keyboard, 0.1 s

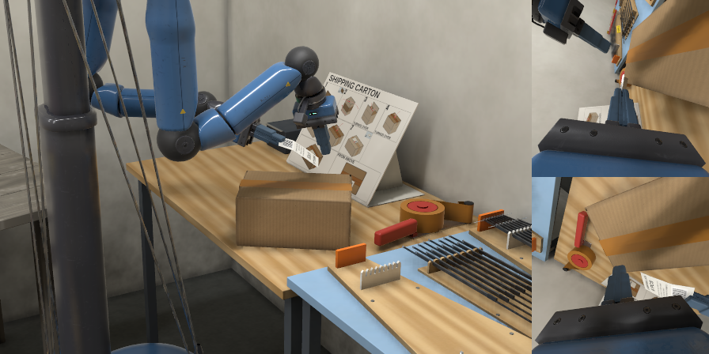R 140 601 1866, 27 94 20, -95 23 23, 0. L 31 621 1987, 86 29 -42, -30 95 3, 0. Base. Camera 821, 0 34 94, 100 0 0

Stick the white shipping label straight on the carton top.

R> a5 r2 w6 q2 L> d2 r2 s18 e1 x1
